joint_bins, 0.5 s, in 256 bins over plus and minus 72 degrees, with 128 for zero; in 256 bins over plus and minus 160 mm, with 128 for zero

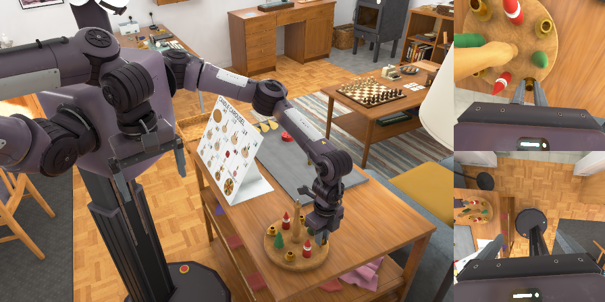R joints 164 47 -116 138 -75 55 -153, 292 -165 1242, 0 0 -100, -50 -87 0, 110. L joints 71 20 -94 53 -71 -7 92, 573 166 840, 0 0 -100, 50 87 0, 17. Torso joints 814. Base. Camera 690 -514 1651, -43 70 -57, 88 47 -9

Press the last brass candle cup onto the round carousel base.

128 128 128 128 128 128 128 255 127 127 128 126 129 128 127 0 128 128 128 128
